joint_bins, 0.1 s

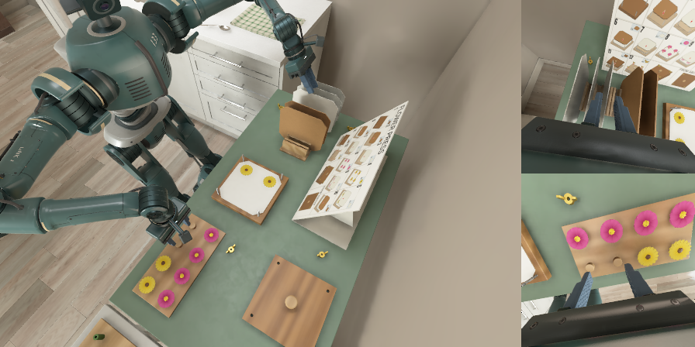R joints 107 70 -118 113 -89 76 -135, 401 -332 930, 0 1 -100, -5 -100 -1, 58. L joints 106 61 -102 107 73 -64 48, 556 284 1050, 57 -3 -82, -6 -100 0, 22. Torso joints 405. Base. Camera 739 -449 1680, -25 46 -85, 89 46 -1

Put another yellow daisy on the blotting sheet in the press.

126 138 128 124 125 128 115 135 128 128 128 128 128 128 128 51 128 128 128 128
